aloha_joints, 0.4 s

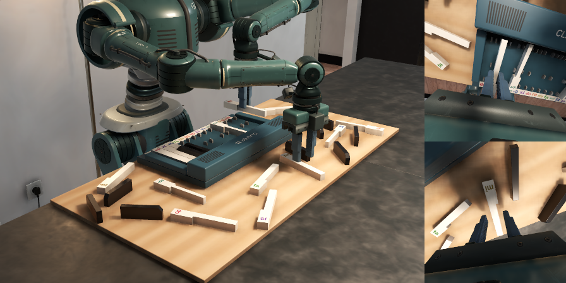R joints 83 11 -83 55 -99 90 -122, 589 -81 56, 1 0 -100, 26 97 0, 35. L joints 103 22 -101 118 -81 79 -86, 334 32 103, -1 1 -100, -1 -100 -1, 9. Torso joints 437. Base. Camera 1138 -1120 587, -57 72 -40, 78 62 -1
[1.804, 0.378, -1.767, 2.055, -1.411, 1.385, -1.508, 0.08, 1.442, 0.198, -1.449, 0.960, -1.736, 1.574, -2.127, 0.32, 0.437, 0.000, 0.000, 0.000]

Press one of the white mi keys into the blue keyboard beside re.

[1.763, 0.387, -1.802, 2.057, -1.477, 1.347, -1.508, 0.00, 1.421, 0.208, -1.458, 0.979, -1.746, 1.554, -2.116, 0.32, 0.437, 0.000, 0.000, 0.000]
